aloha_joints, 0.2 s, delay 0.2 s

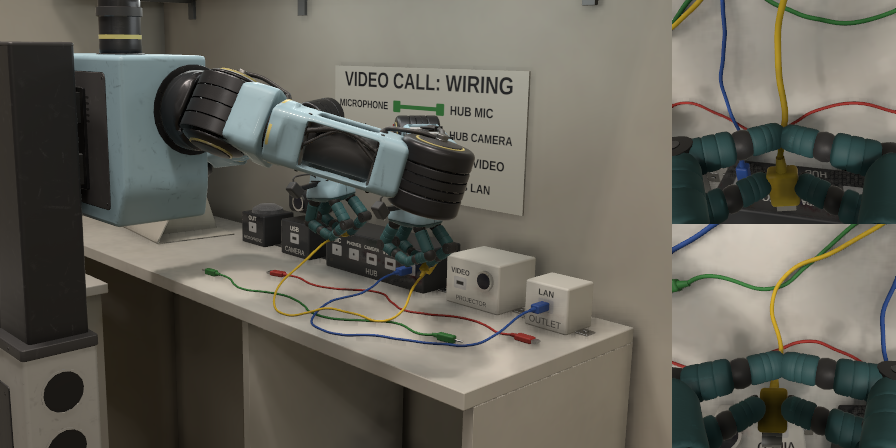R joints 61 57 -66 113 76 -94 -39, 438 -231 936, 1 1 -100, -1 100 1, 0, tips 19 -5 105, 19 4 103, -19 6 108, -19 -20 108. L joints 64 9 -70 97 60 -99 -12, 430 -58 956, 11 -12 -99, 0 99 -12, 0, tips 19 4 108, 19 -6 109, -19 -16 108, -19 15 107. Torso joints 722. Base. Camera -564 -1172 1297, 65 73 -20, 75 -66 0
[1.118, 0.162, -1.224, 1.685, 1.048, -1.721, -0.204, 0.00, 0.019, 0.004, 0.108, 0.019, -0.006, 0.109, -0.019, -0.016, 0.108, -0.019, 0.015, 0.107, 1.072, 1.002, -1.158, 1.972, 1.320, -1.645, -0.679, 0.00, 0.019, -0.005, 0.105, 0.019, 0.004, 0.103, -0.019, 0.006, 0.108, -0.019, -0.020, 0.108, 0.722, 0.000, 0.000, 0.000]

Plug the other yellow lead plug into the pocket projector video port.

[1.155, -0.040, -1.306, 1.185, 1.073, -1.655, -0.540, 0.00, 0.019, -0.008, 0.096, 0.019, 0.013, 0.089, -0.019, 0.004, 0.091, -0.019, -0.004, 0.091, 1.055, 0.913, -1.195, 1.788, 1.261, -1.588, -0.827, 0.00, 0.019, -0.009, 0.107, 0.019, 0.009, 0.106, -0.019, 0.004, 0.106, -0.019, -0.018, 0.106, 0.722, 0.000, 0.000, 0.000]
